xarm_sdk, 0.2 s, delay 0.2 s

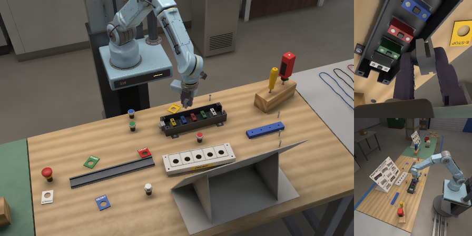R 587 151 106, 0 -1 -100, -70 -72 1, 23. Base. Camera 1671 -258 1170, -67 22 -70, 33 94 -2
arm.set_servo_cartesian([587.0, 151.2, 106.0, 179.4, -0.2, -44.2])
arm.set_gripper_position(268)
base.move(0.0, 0.0, 0.0)

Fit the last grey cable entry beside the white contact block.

arm.set_servo_cartesian([598.4, 263.4, 104.7, 179.5, 0.1, -14.2])
arm.set_gripper_position(0)
